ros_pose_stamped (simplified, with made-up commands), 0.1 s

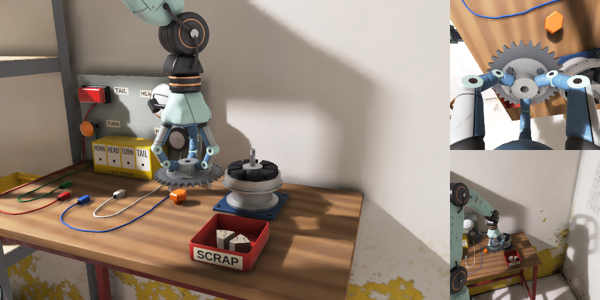R 376 -113 125, -1 0 -100, 91 -42 0, 34, tips 0 -25 133, 21 13 133, -22 14 132. Camera -100 -648 365, 71 65 -28, 67 -74 -1
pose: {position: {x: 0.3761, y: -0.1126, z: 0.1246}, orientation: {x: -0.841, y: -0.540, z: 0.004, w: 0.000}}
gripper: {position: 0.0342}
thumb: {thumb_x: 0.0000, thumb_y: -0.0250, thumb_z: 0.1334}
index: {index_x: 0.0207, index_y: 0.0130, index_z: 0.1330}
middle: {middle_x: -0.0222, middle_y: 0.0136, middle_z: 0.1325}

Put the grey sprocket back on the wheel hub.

pose: {position: {x: 0.4182, y: -0.1203, z: 0.1496}, orientation: {x: -0.825, y: -0.566, z: 0.003, w: -0.004}}
gripper: {position: 0.0196}
thumb: {thumb_x: 0.0000, thumb_y: -0.0045, thumb_z: 0.1201}
index: {index_x: -0.0039, index_y: -0.0024, index_z: 0.1114}
middle: {middle_x: 0.0024, middle_y: -0.0014, middle_z: 0.1122}
